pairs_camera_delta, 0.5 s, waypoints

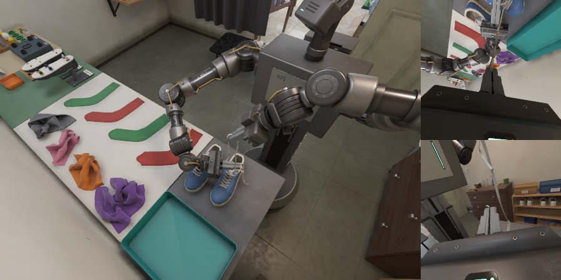R 113 108 813, 99 7 -9, -11 83 -55, 1. L 76 -10 620, -57 33 75, -24 81 -54, 1. Base. Camera 920, -4 -56 -83

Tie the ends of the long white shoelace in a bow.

R: position x=+0 y=+0 z=+0 rotation rx=+0.0 ry=+0.0 rz=+0.1 grip=-1 | L: position x=+7 y=-66 z=+80 rotation rx=+0.1 ry=+0.1 rz=+0.1 grip=-1 | base forward=+0 left=+0 turn_left=+0.0
